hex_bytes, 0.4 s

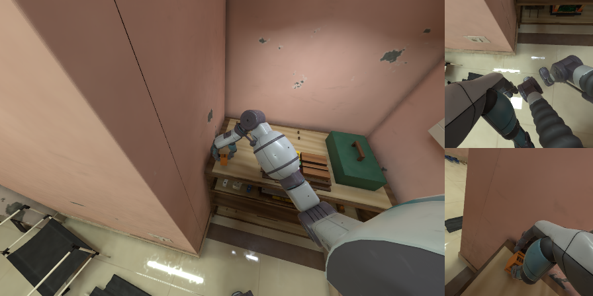R 8 630 501, 0 100 0, -100 0 3, 31, tips 21 33 153, 34 85 154, 9 84 155. L -126 803 -151, 32 63 -71, 25 -78 -58, 119, tips 21 14 152, 30 -130 154, 6 -130 154. Base. Camera 1476, 0 75 66, 100 0 0

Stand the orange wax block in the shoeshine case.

89949B5F67F9808410DC3800800800800800800800800800800800800800800800000800800800800800800800800800800800800
